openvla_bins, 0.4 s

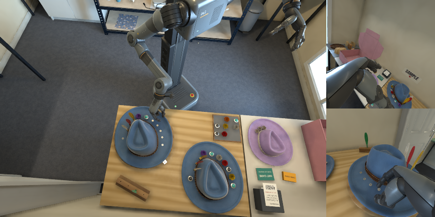R -15 57 1091, 34 65 68, -79 59 -18, 9, tips 17 29 124, 25 64 125, 6 44 75, -13 40 67. L 542 -309 773, -57 80 20, -78 -60 17, 96, tips 17 13 122, 29 -106 123, 6 -107 125, -18 -107 121. Base. Camera 1963, 4 -39 -92

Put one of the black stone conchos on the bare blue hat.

192 148 125 130 108 84 53 128 122 128 129 134 128 128 128 128 128 128 128 128 128 128 128 128 128 255 128 128 128 128 128 128 128 128 128 128 128 128 128 128 128
